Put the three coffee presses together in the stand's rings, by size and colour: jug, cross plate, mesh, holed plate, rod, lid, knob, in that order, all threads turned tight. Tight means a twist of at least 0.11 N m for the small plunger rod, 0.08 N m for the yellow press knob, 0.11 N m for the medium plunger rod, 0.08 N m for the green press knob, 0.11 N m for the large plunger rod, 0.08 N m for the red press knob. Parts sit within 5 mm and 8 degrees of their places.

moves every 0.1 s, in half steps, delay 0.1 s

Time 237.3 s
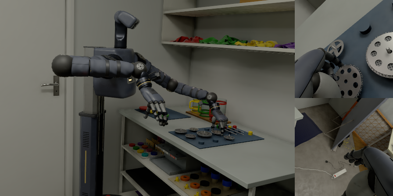C511 R513583562500600500568500427096t515488623i521606624m504606625r487607622l472604602e416532562 L616636711500600501453500588051t515499625i515411626m506456571r490460563l479461557e546577782

Lm500500497r500499498l500499498
L498488499500502500500
L496468499
L477458499500510500500
L444462497500524500500
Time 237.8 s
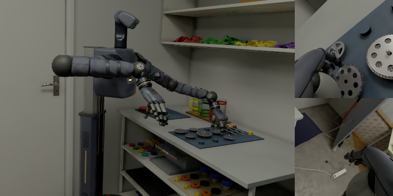C511 R513583562500600500568500427096t515488623i521606624m504606625r487607622l472604602e416532562 L616633710500600501454500589051t515499625i515411626m506456568r490459561l479460555e546576782

L419470495498534500500
L408474495499538502500
L406476494500540502500
L405476492500540502500
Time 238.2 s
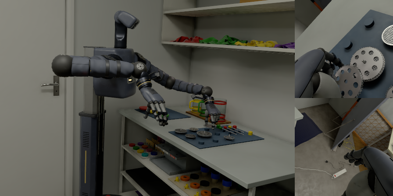C511 R513583562500600500568500427096t515488623i521606624m504606625r487607622l472604602e416532562 L600626709500600500475500597051t515499625i515411626m506456568r490459561l479460555e542574790

L404476492500540502500
L404476494500540500500e489484523
L408476495499538502500
L414478494499536502500
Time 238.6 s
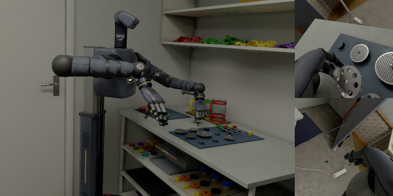C511 R513583562500600500568500427096t515488623i521606624m504606625r487607622l472604602e416532562 L580621707501600500505499600051t515499625i515411626m506456568r490459561l479460555e539571796

L429482494500530502500
L448488496500522502500
L468492497500514502500
L487496499
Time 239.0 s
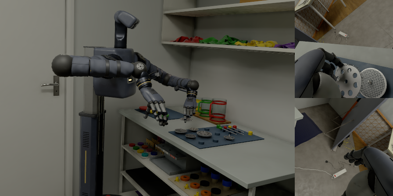C511 R513583562500600500568500427096t515488623i521606624m504606625r487607622l472604602e416532562 L564617706500600500527500596051t515499625i515411626m506456568r490459561l479460555e538570798

hold
hold
L493516506
L486532511t499494500i501506500
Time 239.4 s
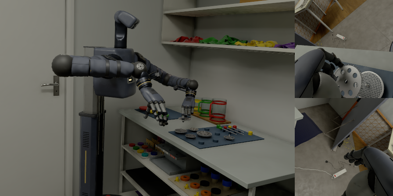C511 R513583562500600500568500427096t515488623i521606624m504606625r487607622l472604602e416532562 L563616705500600500529500596051t515499625i515411626m506456568r490459561l479460555e538570798

L482540512501500498500
L482540512
L488536509
L493530504
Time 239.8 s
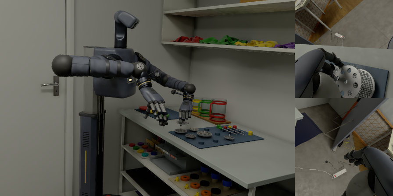C511 R513583562500600500568500427096t515488623i521606624m504606625r487607622l472604602e416532562 L559624708501600501529499596051t514500624i515411625m506456568r490459561l479460555e535571800

L498526500
L500526500
L500524500
L500522500
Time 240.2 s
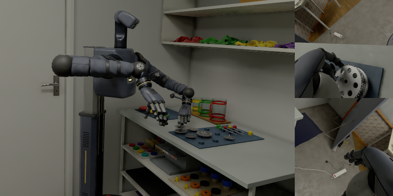C511 R513583562500600500568500427096t515488623i521606624m504606625r487607622l472604602e416532562 L559630708501600501529499596051t514500624i515411625m506456568r490459561l479460555e533573800

L500514500
hold
hold
Lt501494500i500505500
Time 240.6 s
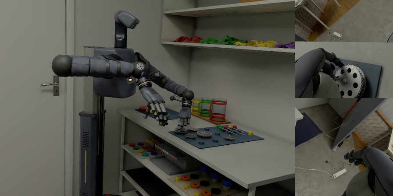C511 R513583562500600500568500427096t515488623i521606624m504606625r487607622l472604602e416532562 L559634708501600501529499596051t514500624i515411625m506456568r490459561l479460555e533575800

Lt501496500i500504500
Lt500499500i500501500
Lt499501500i500499500
Lt499502500i500498500
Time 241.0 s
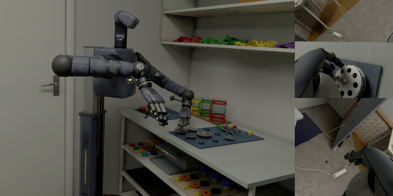C511 R513583562500600500568500427096t515488623i521606624m504606625r487607622l472604602e416532562 L559634708501600501529499596052t515500624i515411625m506456568r490459561l479460555e533574800

Lt500503500i500497500
Lt500504500i500496500
Li500493500m500500503r500500502l500500502
Lt501502500m500500504l500501503
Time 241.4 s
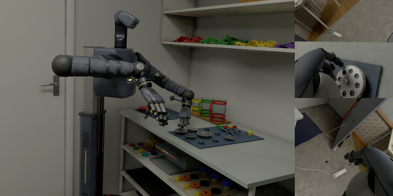C511 R513583562500600500568500427096t515488623i521606624m504606625r487607622l472604602e416532562 L559634708501600501529499596058t514504624i515407625m506456568r490459561l479460555e533574800

Lm500500505r499500503
Ll500501503
Lm500500502r500500502
Lr500500502
L500496500m500500501
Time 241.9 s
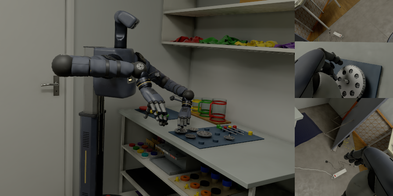C511 R513583562500600500568500427096t515488623i521606624m504606625r487607622l472604602e416532562 L559634708501600501529499596061t515505624i515402625m506457573r490459564l478461559e533574800

L503480495500498500500r500501501
L508466484500494500500
L522470456500486500500
L537482430498478500500
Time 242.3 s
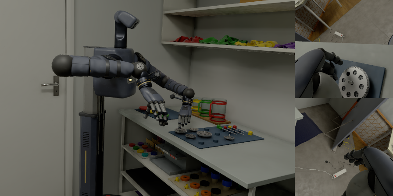C511 R513583562500600500568500427096t515488623i521606624m504606625r487607622l472604602e416532562 L560630707501600501527499596061t515505624i515402625m506457574r490460566l478461560e534574799

L543490420498474500500
L540494425500476500500e535516440
L529494442500480500500
L521494460498486500500
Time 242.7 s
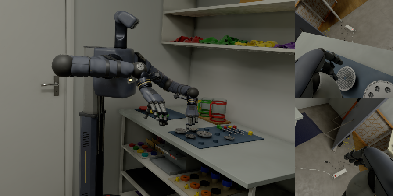C511 R513583562500600500568500427096t515488623i521606624m504606625r487607622l472604602e416532562 L568627691500600501510499599061t515505624i515402625m506457574r490460566l478461560e542578787

L510498481
hold
hold
hold
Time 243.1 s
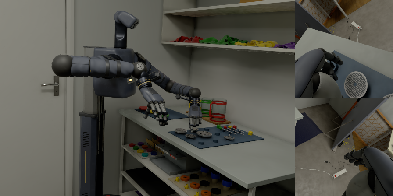C511 R513583562500600500568500427096t515488623i521606624m504606625r487607622l472604602e416532562 L571626686500600500504500600061t515505624i515402625m506457574r490460566l478461560e544579783

L500514500500498500500t500494501i500504501
L500530500t500482502i500516502m500500498r500500498l501500498
L498536500t500494501i500505501m500500499r500499500l501500500
L498534500t500484501i500516501m500500498r500499499l500500498
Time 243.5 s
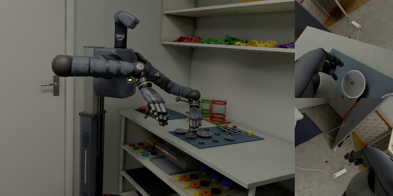C511 R513583562500600500568500427096t515488623i521606624m504606625r487607622l472604602e416532562 L571630686500600500503500600047t515495625i515411627m506457573r490460565l479461559e543580782

L500528500500500498500t500505499i500495499m500500501r500500501l500500501
L500522502t500495500i500504500m499500500r500501500l500500499
L500512500t500494499i500504499m500500497r500500497l500499498
Lt500506499i500495499m500500501r500500501l500500501
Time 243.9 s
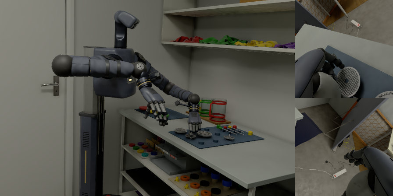C511 R513583562500600500568500427096t515488623i521606624m504606625r487607622l472604602e416532562 L571636686500600500503500600042t515492625i515414627m506457573r490460565l479461559e542583782

Li500492499
Lt500511499i500490499r500500502l500500502
Lt500497499i500501499r500500501
Lt500495500
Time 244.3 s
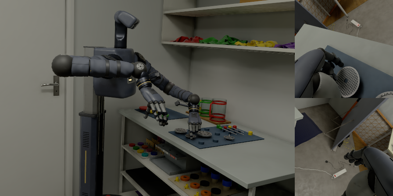C511 R513583562500600500568500427096t515488623i521606624m504606625r487607622l472604602e416532562 L571636686500600500503500600053t515499624i515407626m506457574r490460566l478461559e542583782

Lt500494500i500505500l501500500
Lt500494500i500506500
Li500506500
Lt500495500i500505500
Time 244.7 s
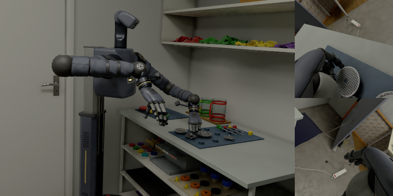C511 R513583562500600500568500427096t515488623i521606624m504606625r487607622l472604602e416532562 L571636686500600500503500600041t515492624i515414625m506457574r490460566l479461559e542583782

Lt500500501i500501500
Lt500498500i500502500m500500499r500500499l500500499
Lm500500498r500500498
hold
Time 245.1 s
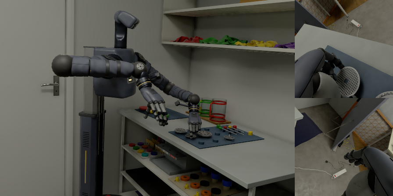C511 R513583562500600500568500427096t515488623i521606624m504606625r487607622l472604602e416532562 L571636686500600500503500600040t515491625i515415625m506457574r490460566l479461559e542583782

Ll500500499
Lm500500499r500500499
hold
L500496502
L506478501500498500500
L516458500500492500500
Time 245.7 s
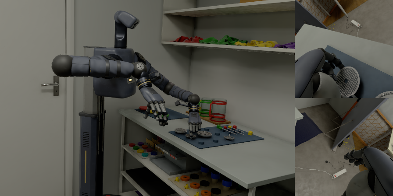C511 R513583562500600500568500427096t515488623i521606624m504606625r487607622l472604602e416532562 L571636686500600500503500600040t515490624i515415625m506457572r490460564l479461558e542583782

L548456503500476500500
L581466505500460500500
L600472505500452500500
L604474506500450500500
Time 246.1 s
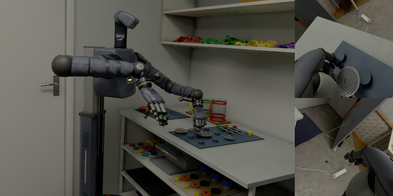C511 R513583562500600500568500427096t515488623i521606624m504606625r487607622l472604602e416532562 L581628687500600500486500599040t515490624i515415625m506457572r490460564l479461558e544580781

L607476508500448500500
L604478506500448500500
L604480506502450500500
L604480506501450498500
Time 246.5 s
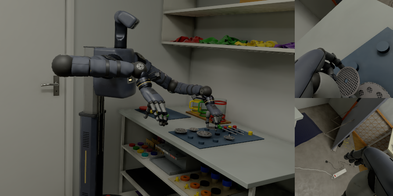C511 R513583562500600500568500427096t515488623i521606624m504606625r487607622l472604602e416532562 L604622689499600500449500586040t515490624i515415625m506457572r490460564l479461558e548578776

L600482505500450498500e526482455
L592482505500454498500
L573486503501464498500
L550490503501476498500
